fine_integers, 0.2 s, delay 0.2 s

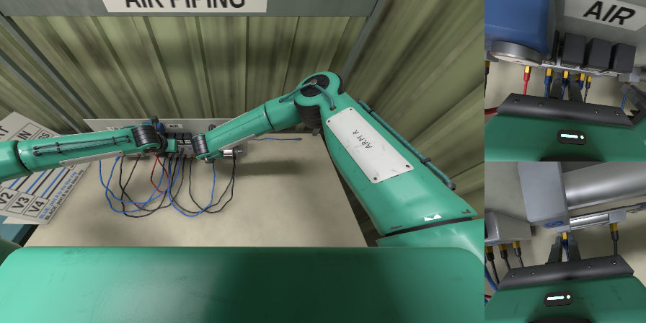R 606 136 72, 49 0 -87, -1 -100 0, 13. L 605 313 114, 50 0 -87, 0 -100 0, 13. Base. Head 0 53. Camera 131 4 669, 60 0 -80, 0 -100 0
60602,13613,7153,30344,-87,7992,1271,60463,31315,11363,30339,-46,8090,1267,0,0,0,21,9257

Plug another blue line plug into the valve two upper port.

60405,13593,7253,30345,-104,7979,2371,60396,31218,11325,30334,-42,8069,2367,-51,-11,3,29,9260
